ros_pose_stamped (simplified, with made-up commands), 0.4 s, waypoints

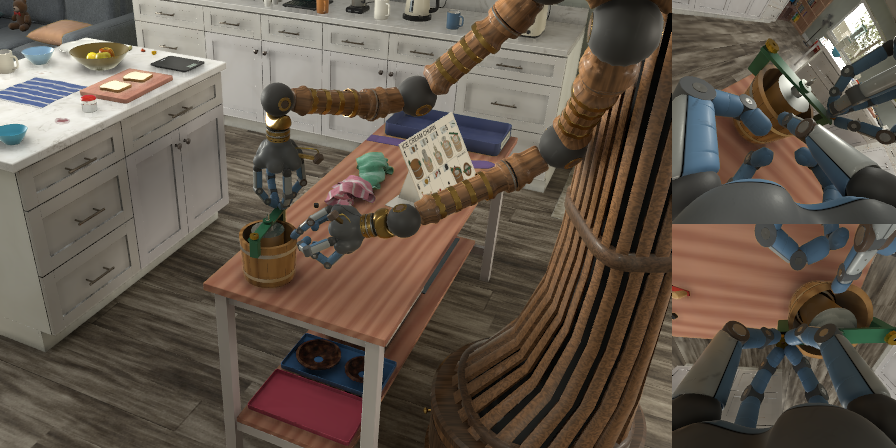R 732 -148 828, 0 0 -100, 91 41 0, 14, tips 0 -20 176, 16 -1 175, 1 14 174, -17 5 176. L 682 -45 787, 92 -25 -31, 30 -8 95, 15, tips 0 0 179, 34 0 132, 0 -34 132, -34 0 132. Base. Camera 615 1502 1714, -2 -87 -50, -100 1 2
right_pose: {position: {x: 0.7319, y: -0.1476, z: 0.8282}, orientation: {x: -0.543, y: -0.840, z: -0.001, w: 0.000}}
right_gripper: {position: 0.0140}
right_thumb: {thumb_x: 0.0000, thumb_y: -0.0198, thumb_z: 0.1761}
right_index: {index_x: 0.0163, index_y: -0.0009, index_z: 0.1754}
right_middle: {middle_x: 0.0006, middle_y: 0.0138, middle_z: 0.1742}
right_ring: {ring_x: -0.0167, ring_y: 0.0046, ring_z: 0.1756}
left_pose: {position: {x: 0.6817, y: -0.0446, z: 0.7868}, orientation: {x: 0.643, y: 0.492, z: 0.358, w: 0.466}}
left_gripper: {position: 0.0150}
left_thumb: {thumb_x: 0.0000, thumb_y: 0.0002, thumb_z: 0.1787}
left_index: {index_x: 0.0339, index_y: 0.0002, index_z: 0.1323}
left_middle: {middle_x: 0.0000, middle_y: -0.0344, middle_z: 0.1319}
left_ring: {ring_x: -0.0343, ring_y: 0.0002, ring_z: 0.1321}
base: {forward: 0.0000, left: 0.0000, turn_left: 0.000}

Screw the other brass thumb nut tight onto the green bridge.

right_pose: {position: {x: 0.7314, y: -0.1472, z: 0.8280}, orientation: {x: -0.842, y: -0.540, z: 0.001, w: 0.001}}
right_gripper: {position: 0.0012}
right_thumb: {thumb_x: 0.0000, thumb_y: -0.0151, thumb_z: 0.1734}
right_index: {index_x: 0.0090, index_y: -0.0011, index_z: 0.1713}
right_middle: {middle_x: 0.0002, middle_y: 0.0075, middle_z: 0.1709}
right_ring: {ring_x: -0.0080, ring_y: 0.0026, ring_z: 0.1707}
left_pose: {position: {x: 0.6814, y: -0.0444, z: 0.7864}, orientation: {x: 0.645, y: 0.493, z: 0.356, w: 0.463}}
left_gripper: {position: 0.0111}
left_thumb: {thumb_x: 0.0000, thumb_y: -0.0036, thumb_z: 0.1768}
left_index: {index_x: 0.0336, index_y: 0.0003, index_z: 0.1329}
left_middle: {middle_x: 0.0001, middle_y: -0.0345, middle_z: 0.1318}
left_ring: {ring_x: -0.0344, ring_y: 0.0002, ring_z: 0.1320}
base: {forward: -0.0002, left: -0.0005, turn_left: 0.000}
